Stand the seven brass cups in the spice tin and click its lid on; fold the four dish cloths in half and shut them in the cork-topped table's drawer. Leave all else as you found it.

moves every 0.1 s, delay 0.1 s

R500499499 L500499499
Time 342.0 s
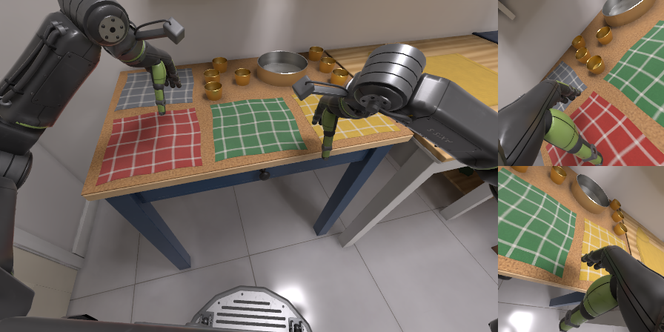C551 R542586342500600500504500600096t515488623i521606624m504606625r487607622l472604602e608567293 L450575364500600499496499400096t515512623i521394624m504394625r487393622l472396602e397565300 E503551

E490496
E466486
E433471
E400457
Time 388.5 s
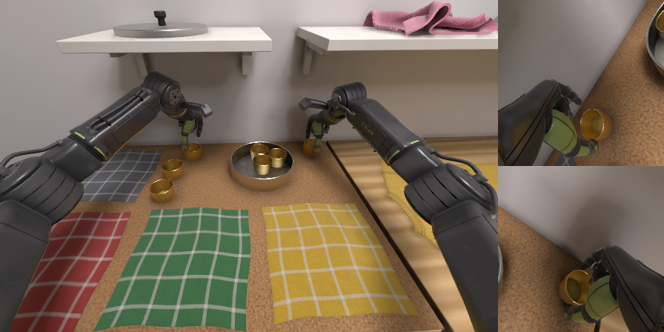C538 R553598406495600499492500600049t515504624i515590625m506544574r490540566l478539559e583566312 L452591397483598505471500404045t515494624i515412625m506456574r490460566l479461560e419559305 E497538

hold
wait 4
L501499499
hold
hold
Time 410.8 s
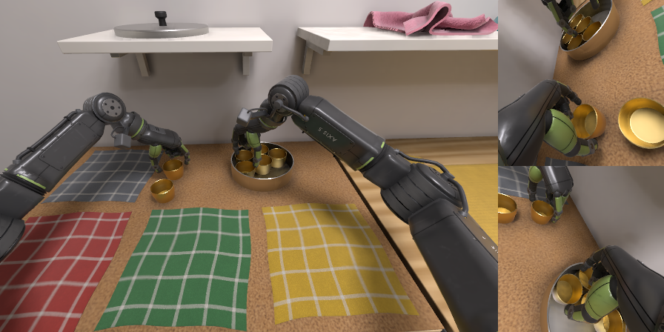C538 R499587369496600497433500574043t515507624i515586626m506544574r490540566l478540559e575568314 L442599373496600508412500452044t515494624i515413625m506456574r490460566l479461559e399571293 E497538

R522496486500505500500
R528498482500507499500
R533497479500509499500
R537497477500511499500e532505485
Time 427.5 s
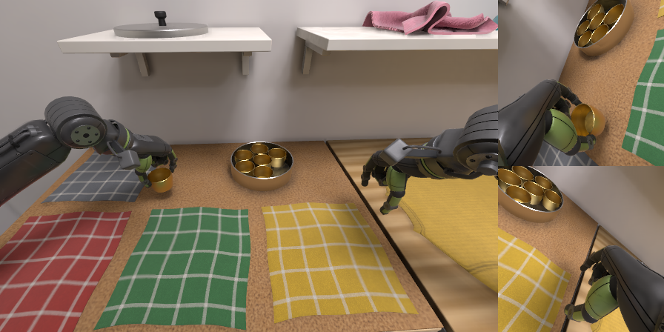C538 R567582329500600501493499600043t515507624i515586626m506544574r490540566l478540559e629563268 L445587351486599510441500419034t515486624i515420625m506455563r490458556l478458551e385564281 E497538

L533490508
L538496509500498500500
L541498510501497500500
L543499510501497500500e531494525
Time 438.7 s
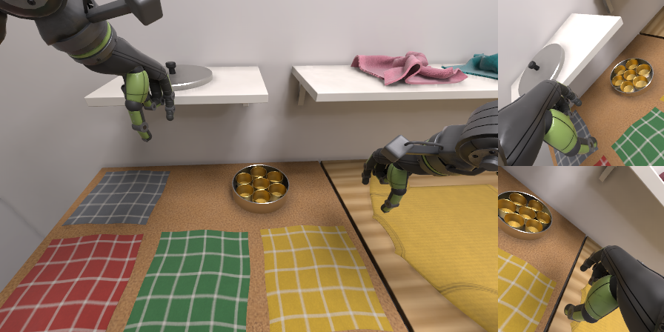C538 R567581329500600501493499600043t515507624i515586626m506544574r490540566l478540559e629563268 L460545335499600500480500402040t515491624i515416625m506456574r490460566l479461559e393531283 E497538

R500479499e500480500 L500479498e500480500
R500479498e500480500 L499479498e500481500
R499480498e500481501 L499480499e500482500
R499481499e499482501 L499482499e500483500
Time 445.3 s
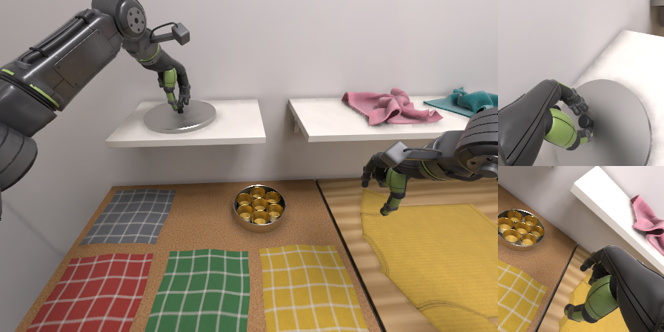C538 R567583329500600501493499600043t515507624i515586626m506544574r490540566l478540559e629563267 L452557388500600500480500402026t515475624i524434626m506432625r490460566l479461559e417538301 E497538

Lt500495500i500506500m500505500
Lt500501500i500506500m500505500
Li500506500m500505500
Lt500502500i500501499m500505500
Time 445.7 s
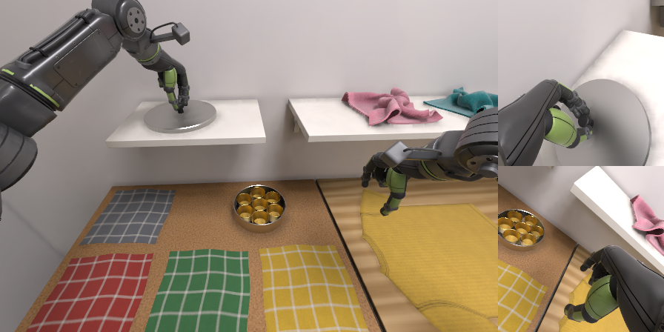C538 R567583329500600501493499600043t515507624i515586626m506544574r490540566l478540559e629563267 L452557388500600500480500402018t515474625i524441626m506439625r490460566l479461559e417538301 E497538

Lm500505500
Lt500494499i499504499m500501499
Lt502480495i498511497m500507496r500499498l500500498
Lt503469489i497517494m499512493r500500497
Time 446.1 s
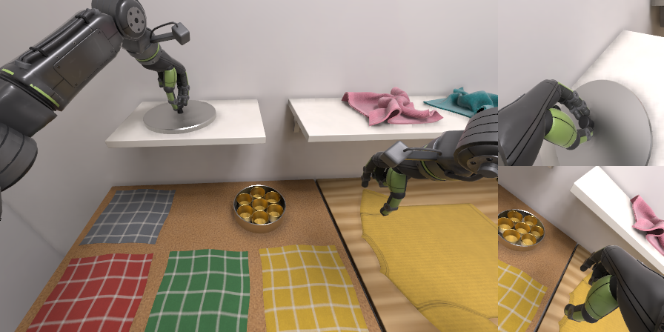C538 R567583329500600501493499600043t515507624i515586626m506544574r490540566l478540559e629563267 L452557388500600500480500402016t515473625i524443626m506441625r490460566l479460559e417538301 E497538

Lt503471490i497515495l500500497
Lt502476492i497512495m499511495r500500497
Lt503477492r500500497l501499498
Li498512495r500500497l501499498
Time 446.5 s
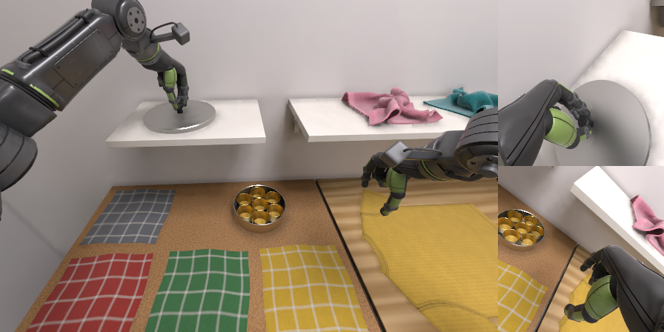C538 R567583329500600501493499600043t515507624i515586626m506544574r490540566l478540559e629563267 L451557388500600500480500402013t514471624i523444625m505441625r490460561l479460556e417538301 E497538

hold
Lr500500497l500500498
hold
L498499498r500499497l500500498
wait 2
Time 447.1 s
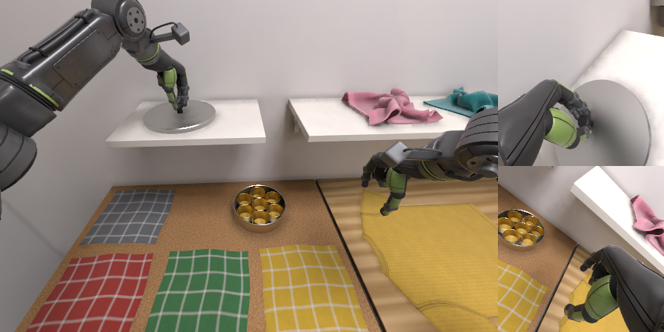C538 R567583329500600501493499600043t515507624i515586626m506544574r490540566l478540559e629563267 L451557388500600500480500402013t515471624i524445625m505441625r490459557l479459552e416538301 E497538

L499499498r499499499l500499499
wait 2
L499495498i497512495r500498499
L499491498
L500487497
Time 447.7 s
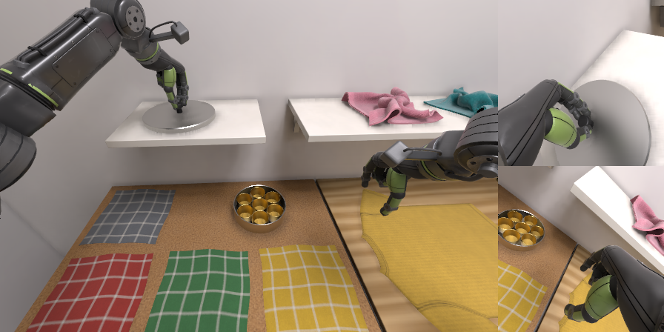C538 R567583329500600501493499600043t515507624i515586626m506544574r490540566l478540559e629563267 L451555388500600500480500402013t515471624i524445625m505441625r490457556l478458551e417537301 E497538

L500486494
L501488490t503476491i496513494l500500499e498492496
L502492486500499500500t503473489i496515493m500513493
L505496480t504470488i496517493m500515493
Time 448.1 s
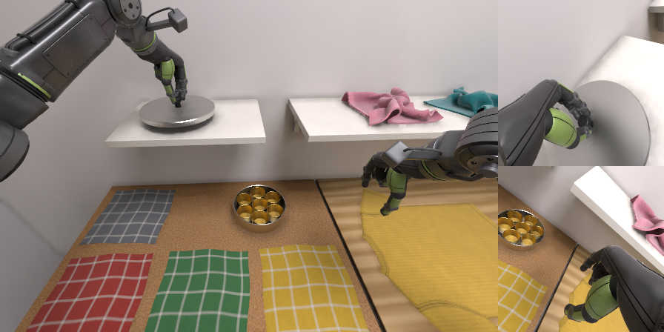C538 R567583329500600501493499600043t515507624i515586626m506544574r490540566l478540559e629563266 L452551386500600500480500402013t515471624i523444625m505441625r490457556l478458551e417534300 E497538

L507498473t504468487i497518492m500515492
L508499467
L509499463m501515492
L510499461i494511494m501518490
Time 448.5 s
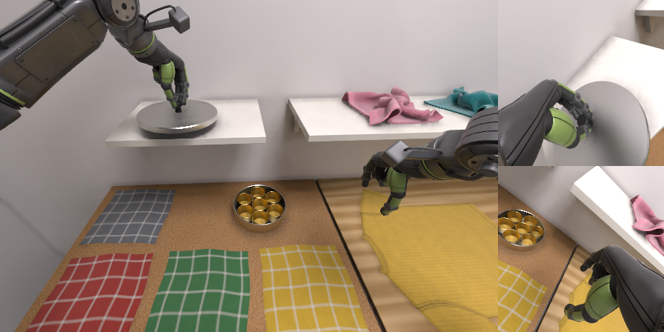C538 R567583329500600501493499600043t515507624i515586626m506544574r490540566l478540559e629563267 L456551372500600500481500402008t515468624i527451623m504439626r490457556l478458551e407535295 E497538

L511499461e485498490
L513499462i494510495m501520489e488497491
L514499463t503472488i495511495m505524487e492496493
L516499463t500478490i496510496m506528485
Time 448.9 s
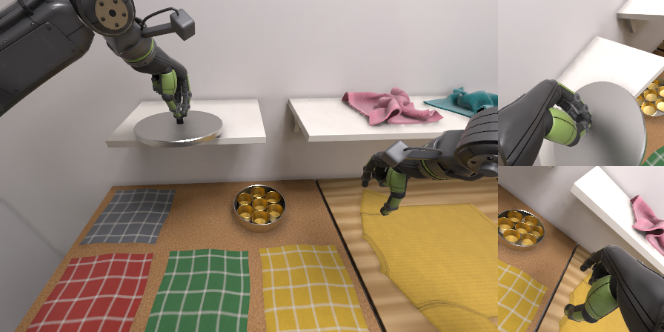C538 R567583329500600501493499600043t515507624i515586626m506544574r490540566l478540559e629563267 L462551358500600500481500402001t518462622i524452622m499438626r490457556l478458551e402535292 E497538

L518500464m505524488
L520500465i498506498
L521500466t503477490i498503499m499527487
L521501467t506476490i499499501m495528486
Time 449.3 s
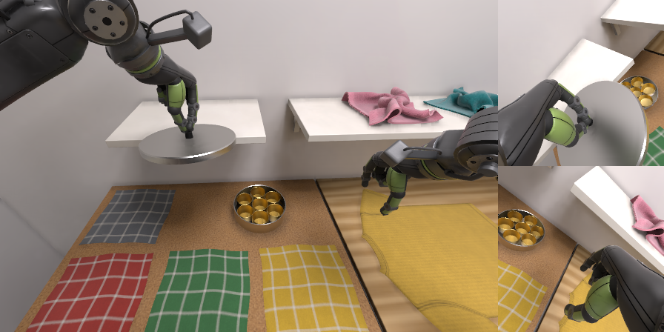C538 R567583329500600501493499600043t515507624i515586626m506544574r490540566l478540559e629563267 L471551342500600500481500402001t510463622i521460620m510433629r490457556l478458551e401533291 E497538

L520501469t508476490i500497501m494530485
L518500472t509476490m496532483e507491501
L515500477i501497501m496530484
L510500483t510476490m496531483
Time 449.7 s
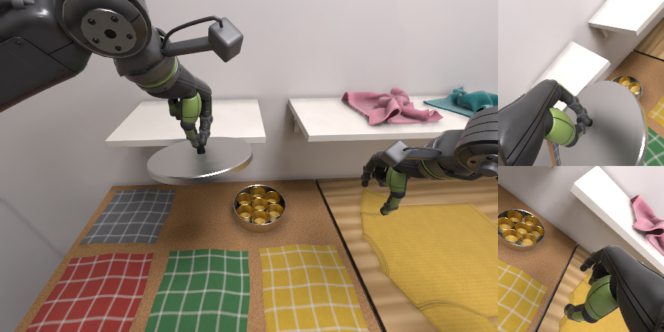C538 R567583329500600501493499600043t515507624i515586626m506544574r490540566l478540559e629563267 L479552332500600500481500402002t510463622i521459620m508433629r490457556l478458551e403530291 E497538

L506499488t509482493i502494503m497529485
L502499493i502493504
Lt508480491i501496502m498533480
Lt506477490i498506497m500532481
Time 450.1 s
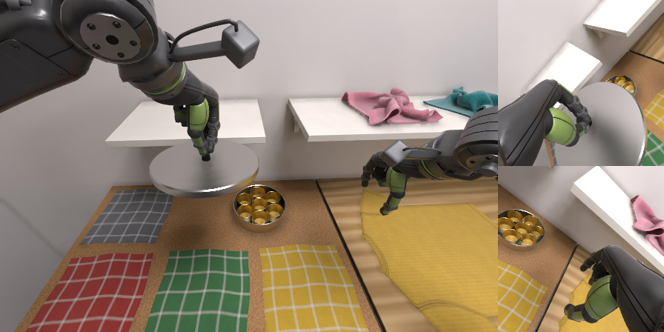C538 R567583329500600501493499600043t515507624i515586626m506544574r490540566l478540559e629563267 L481552328500600500481500402002t514463622i522456622m504434628r490457556l478458551e405528291 E497538

L499498499m501531482
Lm499528485
Lt509476490i499503498m499530483
L499500498
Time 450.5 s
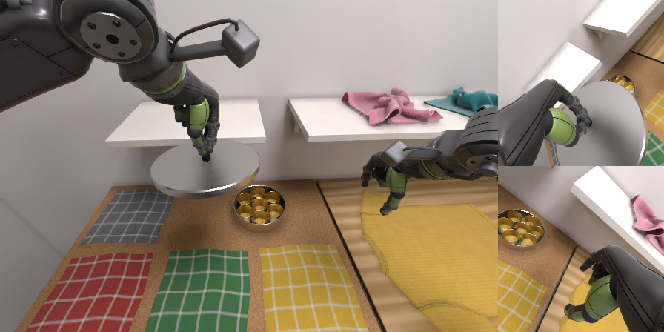C538 R567583329500600501493499600043t515507624i515586626m506544574r490540566l478540559e629563267 L481552328500600500481500402002t511464623i521459620m507434628r490457556l478458551e405528292 E497538

L500503499501500500500
L501508499t509477491i499504498
L503512499501501500500
L504517500502501500500m500531483
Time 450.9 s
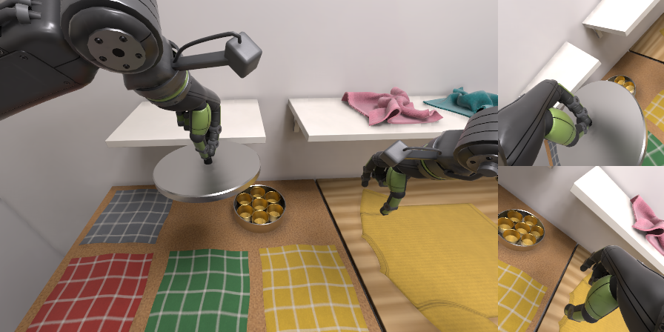C538 R567583329500600501493499600043t515507624i515586626m506544574r490540566l478540559e629563267 L482556328500600501480501402002t513464623i521459621m505435628r490457556l478458551e405530292 E497538

L505522500503501500500t509476490m500531481
L507527500503501500500
L508531500503501500500
L510536501503501499500e503515507
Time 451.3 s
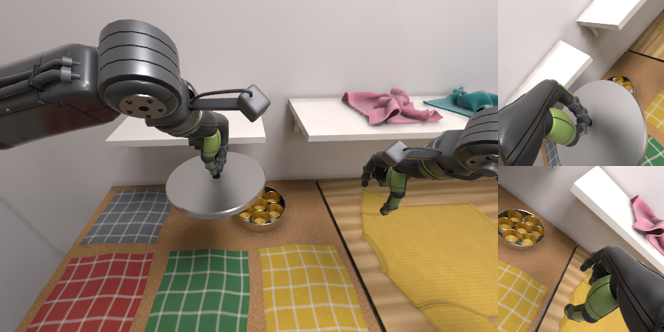C538 R567583329500600501493499600043t515507624i515586626m506544574r490540566l478540559e629563267 L485565329500600504479504402002t513464623i521459621m505435627r490457556l478458551e405534294 E497538

L511540501503501499500
L511542502503502500500
L511542503503502500500
L511542505503501500500
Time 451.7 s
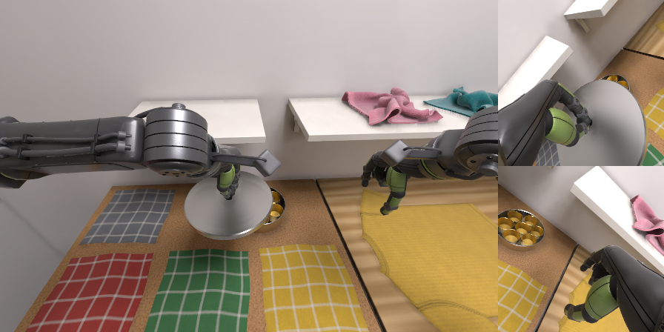C538 R567583329500600501493499600043t515507624i515586626m506544574r490540566l478540559e629563267 L491585330500600509477509403002t513464623i521459621m505435627r490457556l478458551e408544299 E497538

L512542506502501499500
L512542507501502499500e511524508
L512542508e510522507
L511541509501502500500t510476490
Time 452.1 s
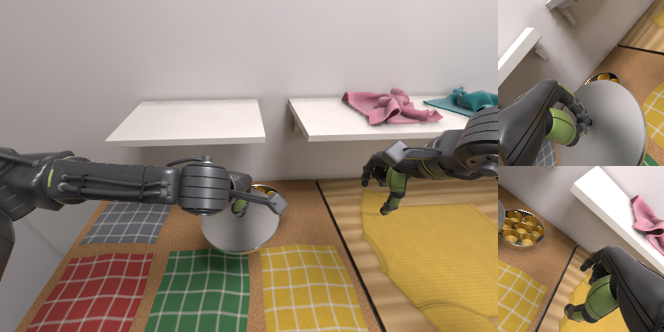C538 R567583329500600501494499600043t515507624i515586626m506544574r490540566l478540559e629563267 L496604334501599511475510404002t513464623i521459621m505435627r490457556l478458551e412554302 E497538

L511541509
L511537511500501500500
L511534514500501500500
L510527518e512516503
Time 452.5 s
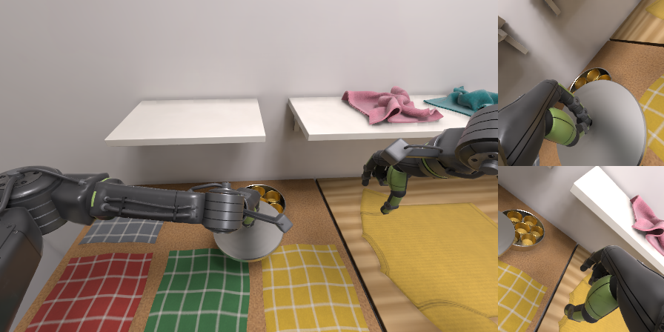C538 R567582329500600501494499600043t515507624i515586626m506544574r490540566l478540559e629563267 L501621339500599511473510404002t513464623i521459621m505435627r490457556l478458551e418565305 E497538

L509520523501501499500e512509503
L509513528
L507507531
L506502532500500500500t511477490i498505497
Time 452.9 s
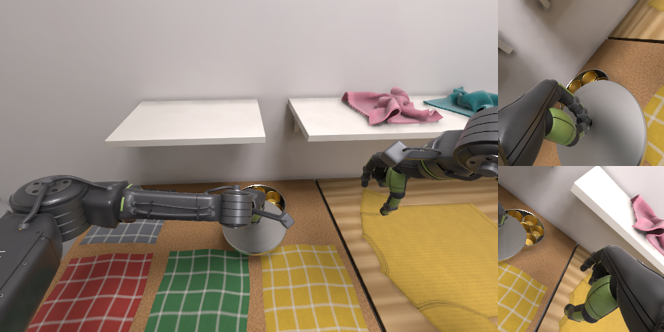C538 R567583329500600501494499600043t515507624i515586626m506544574r490540566l478540559e629563267 L505628351501599511472511405002t513464623i521459621m505435627r490457556l478458551e423569306 E497538

L505500532
L505500531m499532480e516499504
L505499528t508477491i498502499m499530482e517498504
L504499526e516501503
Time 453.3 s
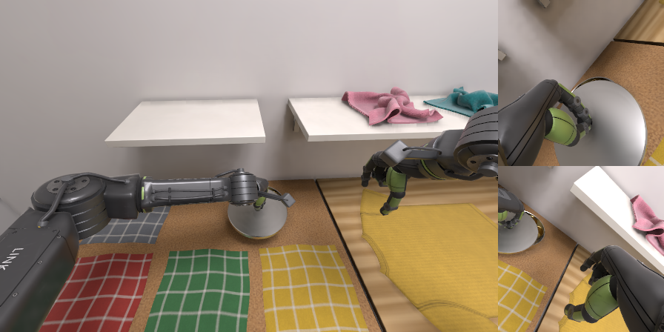C538 R567583329500600501493499600043t515507624i515586626m506544574r490540566l478540559e629563267 L508629365501599510472510404002t515465623i522459621m506436627r490457556l478458551e430568308 E497538

L503499523e514501502
L503500519t509476490i499503498m498529483
L502499515
L502499511m498530482
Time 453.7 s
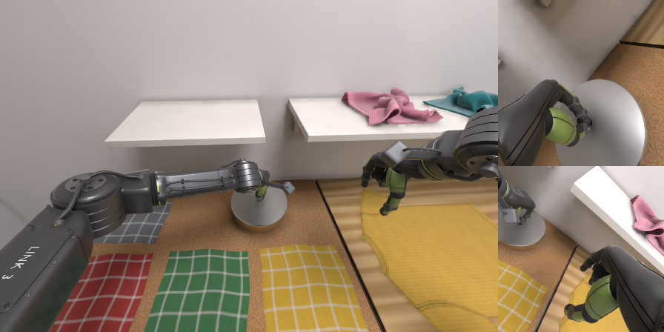C538 R567583329500600501493499600043t515507624i515586626m506544574r490540566l478540559e629563267 L509630374501599510472510405002t515465624i522459621m507436626r490457556l478458551e435569308 E497538

L501498509
L501498506
Lt504469486i497506498m499517493
Lt503468485
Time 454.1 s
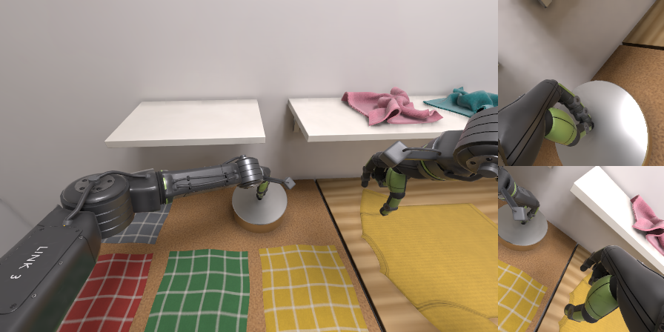C538 R567583329500600501493499600043t515507624i515586626m506544574r490540566l478540559e629563267 L510630377501599511472510405000t516466624i522458621m506444624r490457556l478458551e437570309 E497538

L499498499501500500500i498507496
Li500509495
Lt508472487m495518490
Li498507497
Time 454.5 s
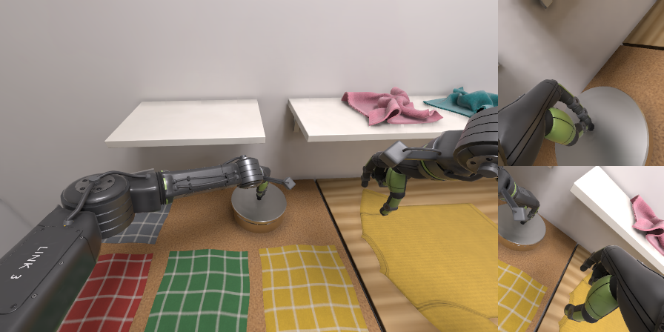C538 R567583329500600501493499600043t515507624i515586626m506544574r490540566l478540559e629563267 L510630377501599511472511405000t510461622i522459621m508441628r490457556l478458551e437570309 E497538

L501499499i498504497
L502502499t507480490i498504498m503515492
L501505499t505485492
L499506499
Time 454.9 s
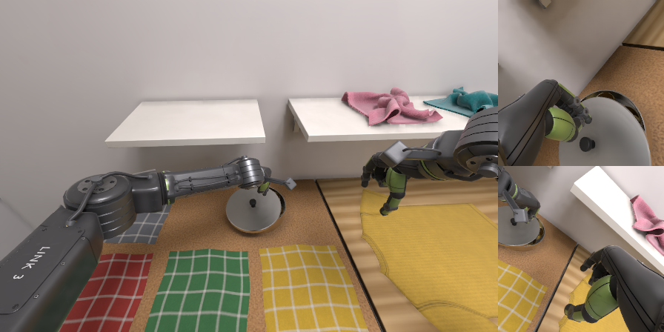C538 R567583329500600501493499600043t515507624i515586626m506544574r490540566l478540559e629563267 L511631377501599511472511405000t515449618i524457622m505451623r490457556l478458551e438570309 E497538

L499505499t503485492m500512493
L499505499t503484492
hold
Lt502489495i496505497m500510495r500499498l500499499
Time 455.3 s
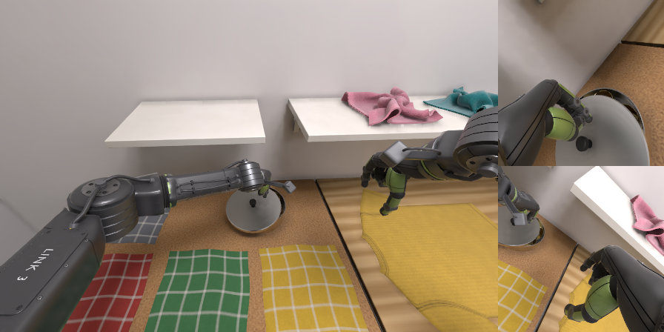C538 R567583329500600501493499600043t515507624i515586626m506544574r490540566l478540559e629563267 L510634377501599511472511405000t516449619i524456623m505451623r490457556l478458551e439572309 E497538

Lt500497498i498501500m500506498l500499498
Lt500505501i500498501m501502500r500499498
Lt500511503i502496502m503498501
Lt499510503i502496502m501499501r500501502l501501502
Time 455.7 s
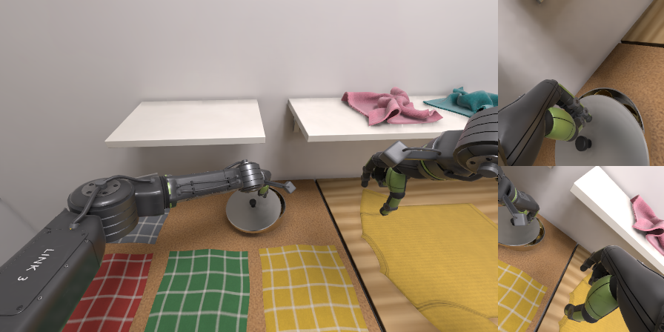C538 R567583329500600501493499600043t515507624i515586626m506544574r490540566l478540559e629563267 L510634377501599511472511405000t515452619i524455624m505451624r490456554l478457549e439572309 E497538

L499498499t498510502r500502504l501501504
Lm500499501r500502505l501502504
Lt497509502i502496502m500498501l501501503
Lt497509502i503495502r500500502l501501502
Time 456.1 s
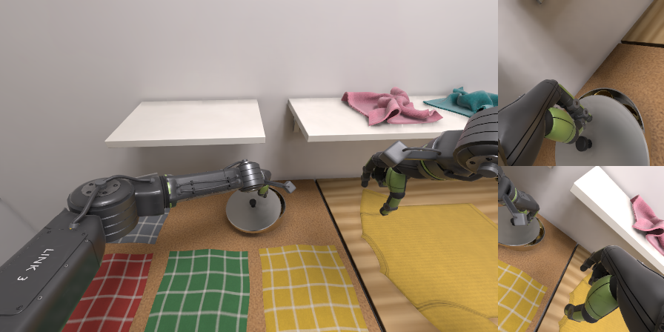C538 R567583329500600501493499600043t515507624i515586626m506544574r490540566l478540559e629563267 L510634377501599511472511405000t515453619i524455624m505452624r490458558l478459553e439572309 E497538

Li503494502
L499498499i503494502m499497502r500500501
L498495498t496510502i502495501m500494502r500501502l500500501
L496491497500501500500t497512501i501488502m500488501r500502503l500500502
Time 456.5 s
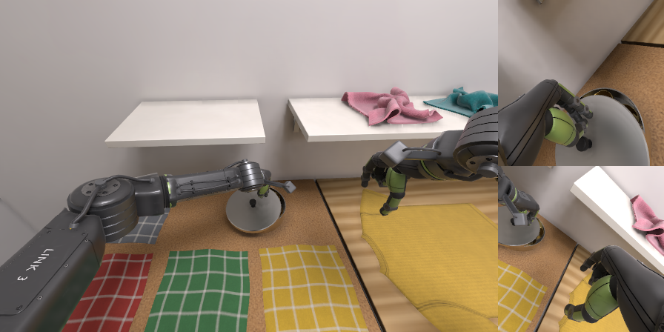C538 R567583329500600501493499600043t515507624i515586626m506544574r490540566l478540559e629563267 L510633377501599511472511405000t512462621i527449626m504448626r490458560l479460554e438571309 E497538

L492491496499503499500t499515501i501484502m501482500r500502504
L489494495499505498500t501512501i498485500m501484500l500500502
L487496494499506498500t502507502i498490499m501491500r500500502e482495498
L487498493499507498500i498495499r500500502l500500502
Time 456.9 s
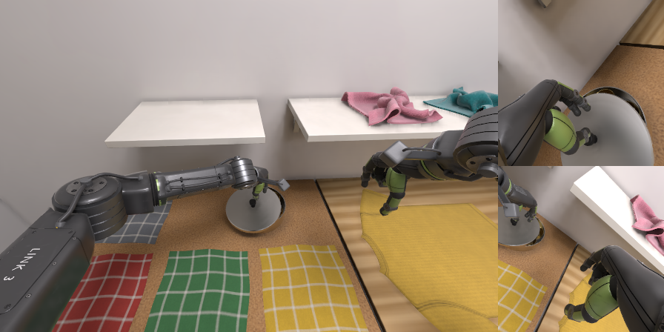C538 R567583329500600501493499600043t515507624i515586626m506544574r490540566l478540559e629563267 L507631375503599510466511406030t512476622i526432627m506430626r490460564l478460557e432570308 E497538

L488498494499507498500t502500501i499498499
L488499494499507498500l500500502
L490499494499506498500i499500499r500499501
L492499495500504498500t501500501i499500500l501501501
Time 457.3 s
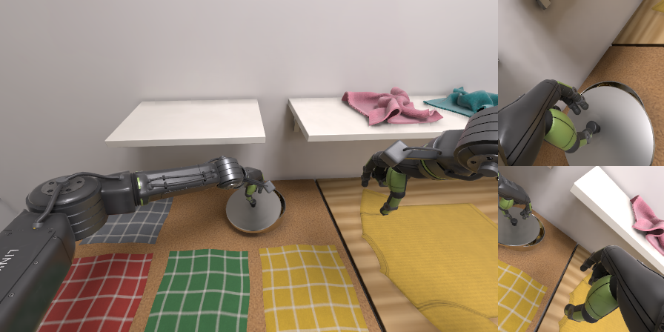C538 R567583329500600501493499600043t515507624i515586626m506544574r490540566l478540559e629563267 L502630373507599508458510410031t514476623i525430626m506430626r490460566l478460559e425569306 E497538

L496498497
Lt501499501i499501500m500501499
L499499499
hold
hold
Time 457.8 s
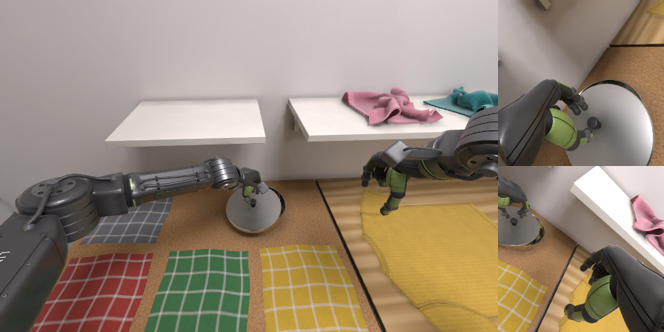C538 R567583329500600501494499600043t515507624i515586626m506544574r490540566l478540559e629563267 L501630373508599508456511411029t515475624i524431626m506431625r490460566l479461559e423569306 E497538

hold
Lt500501500i500499500
Lt500507501i499491501m500506497
Lt500519502i496479502m499521481
Lt500530500i496470500m499523465
Lt501529497i495474497m501516461
Li494484496m501505470
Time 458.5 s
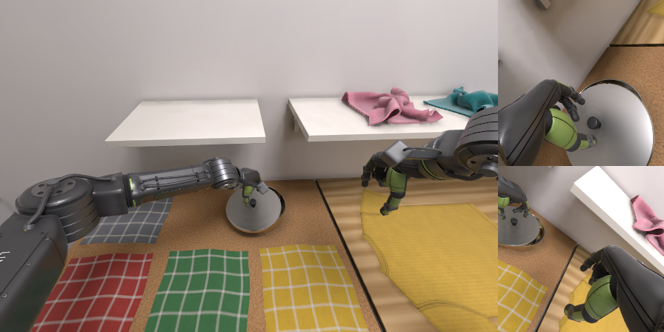C538 R567583329500600501493499600043t515507624i515586626m506544574r490540566l478540559e629563267 L501630373508599508456511411047t515493627i521410628m505451606r490460566l479461559e423569306 E497538

Lt500509498m501502484
Lm500501492
hold
Lm500500499
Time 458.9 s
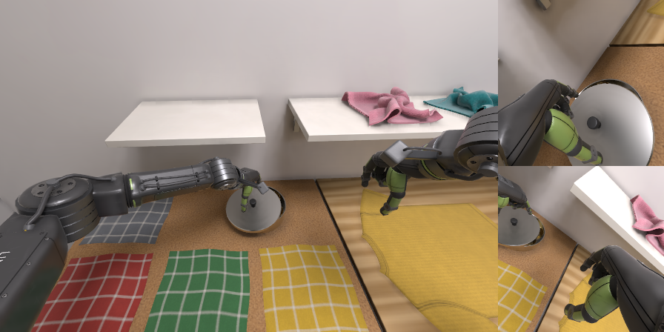C538 R567583329500600501493499600043t515507624i515586626m506544574r490540566l478540559e629563267 L501630373508599508456511411072t515512623i515394624m506457574r490460566l479461559e423569306 E497538

L499500499t500486502i500509502
L500502499t500483502i500512502
L500505500t500486501i500516501
L500506500t500491499i500512500
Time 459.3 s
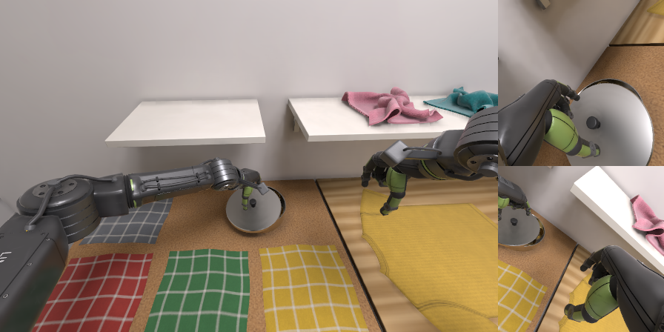C538 R567583329500600501493499600043t515507624i515586626m506544574r490540566l478540559e629563267 L502632373508599508456511411050t515497625i515407626m506457574r490460566l479461559e424570306 E497538

L500507500t500491500i500511500
L500507499t500487500i500512500
L500507499t500488500i500512500
L500506500t500491500i500511500
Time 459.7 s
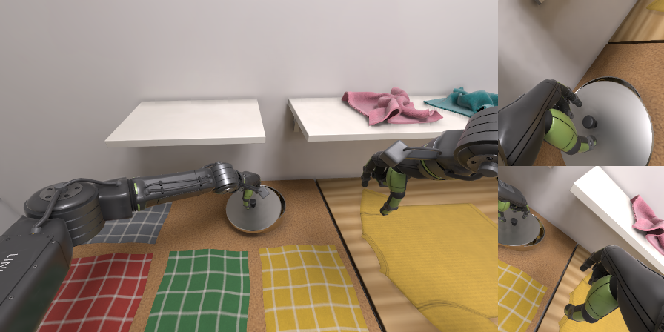C538 R567583329500600501493499600043t515507624i515586626m506544574r490540566l478540559e629563267 L502635373508599508456511411030t515484625i515422625m506457574r490460566l479461559e425572306 E497538

L500506500t500498500i500505500
L500506500t500499500i500504500
L500506500500501500500t500497500
L500506500t501494499i501507499m500500499r500500499
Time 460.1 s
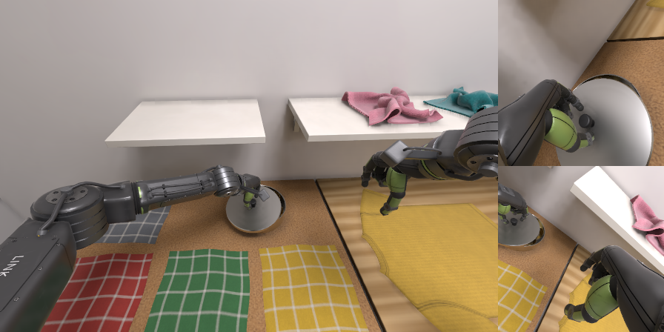C538 R567583329500600501493499600043t515507624i515586626m506544574r490540566l478540559e629563267 L502638374508599508456511411023t515480625i515428626m506457574r490460566l479461559e426574306 E497538

L499505499t500497500i500501500m500499500r499500500
Lm500500501
L499499499m500500501
hold
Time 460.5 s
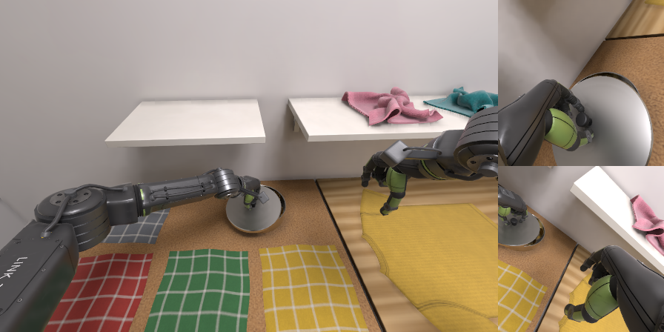C538 R567583329500600501493499600043t515507624i515586626m506544574r490540566l478540559e629563267 L502640374508599508455511411020t515478625i515429626m506457575r490460566l479461559e426575306 E497538

hold
Lt500494500i500505500
hold
Lt500494500i500506500
Lt500494500i500506500
Lt500500499i500506500
